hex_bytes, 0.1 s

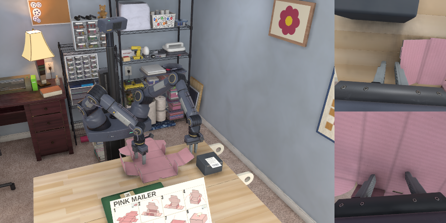R -161 1105 1489, 0 100 0, 66 0 -76, 69. L 174 1083 1548, 1 100 0, -93 1 -36, 19. Base. Camera 1120, 0 46 89, 100 -1 0

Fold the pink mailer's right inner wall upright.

8008008008008008005DE7FF83B7B9800800800D0C800800800
